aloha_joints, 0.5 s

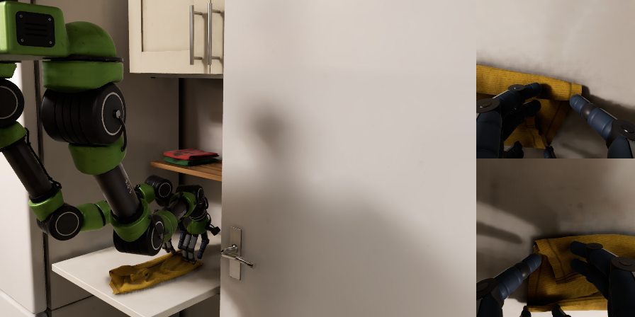R joints -27 29 69 -6 -60 -161, 638 70 896, -6 8 -99, -98 -20 4, 34, tips 0 -26 145, 12 25 147, -12 25 146. L joints -3 19 85 -4 -66 -166, 648 184 897, -2 -10 -99, 99 15 -4, 34, tips 0 26 146, 12 -25 147, -12 -25 147. Torso joints 678. Camera -380 -1027 1492, 73 66 -17, 67 -74 2
[-0.053, 0.334, 1.479, -0.062, -1.144, -2.894, 0.27, 0.000, 0.026, 0.146, 0.012, -0.025, 0.147, -0.012, -0.025, 0.147, -0.476, 0.511, 1.201, -0.110, -1.054, -2.813, 0.27, 0.000, -0.026, 0.145, 0.012, 0.025, 0.147, -0.012, 0.025, 0.146, 0.678]

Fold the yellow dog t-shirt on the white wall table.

[-0.057, 0.336, 1.425, -0.073, -1.099, -2.885, 0.27, 0.000, 0.026, 0.146, 0.012, -0.025, 0.147, -0.012, -0.025, 0.147, -0.475, 0.511, 1.152, -0.114, -1.002, -2.806, 0.27, 0.000, -0.026, 0.145, 0.012, 0.025, 0.147, -0.012, 0.025, 0.147, 0.678]
